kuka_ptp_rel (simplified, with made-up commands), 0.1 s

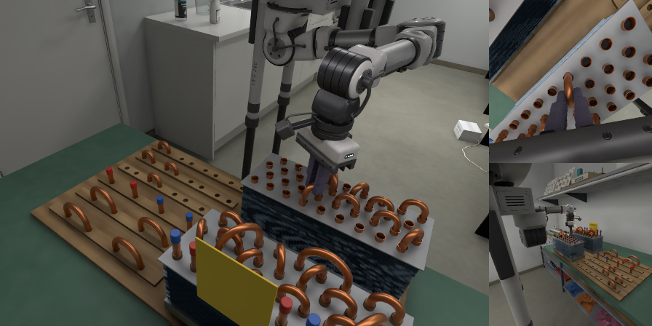R joints -90 104 87 104 75 90 15, 633 293 207, 0 0 -100, -49 -87 0, 12. Torso joints 672. Base. Camera 1113 415 596, -69 -41 -59, -55 83 7

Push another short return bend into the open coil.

PTP_REL {A1 0.00, A2 -0.18, A3 0.22, A4 0.05, A5 0.22, A6 -0.18, A7 0.00}
GRIP(0.0)
